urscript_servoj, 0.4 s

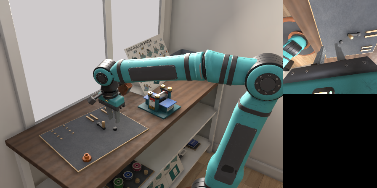R joints -2 -14 118 -7 79 111, 494 -10 124, -3 -12 -99, 96 -30 0, 32. Camera 32 795 740, 34 -81 -47, -92 -39 2
servoj([-0.0368, -0.2520, 2.0519, -0.1181, 1.3805, 1.9329])
rq_move(181)

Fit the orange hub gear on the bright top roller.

servoj([-0.3377, -0.1135, 2.0064, -0.2512, 1.4430, 2.2654])
